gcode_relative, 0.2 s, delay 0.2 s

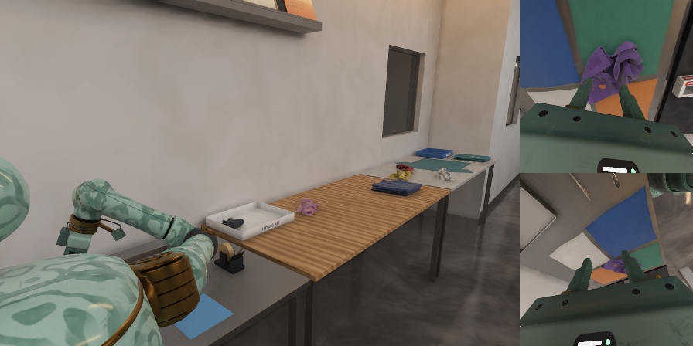R 470 -194 284, 14 34 -93, -93 37 -1, 54. L 504 232 194, 8 -2 -100, 35 94 1, 49. Base. Camera -391 -15 706, 69 -69 -22, -70 -71 -1

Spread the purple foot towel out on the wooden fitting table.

T2 G91 G1 X-2.3 Y-0.3 Z-27.6 A0.7 B1.8 C-5.2 S48.7
